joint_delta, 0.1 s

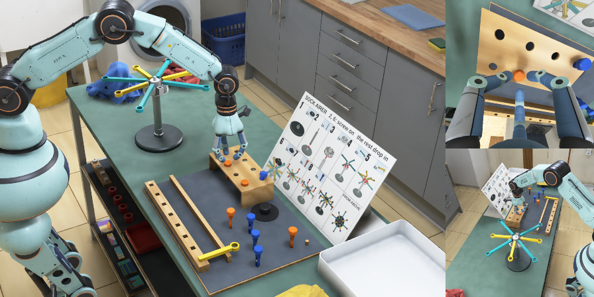R joints 26 47 76 -2 51 76, 545 -285 115, 0 -7 -100, -18 -98 7, 31, tips 0 -23 147, 19 11 146, -21 12 146. Torso joints 315. Base. Camera -159 -1608 1158, 38 73 -56, 89 -46 0

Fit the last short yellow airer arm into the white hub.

R517482491506534395502t500499500i501501500m500501500 B500500500
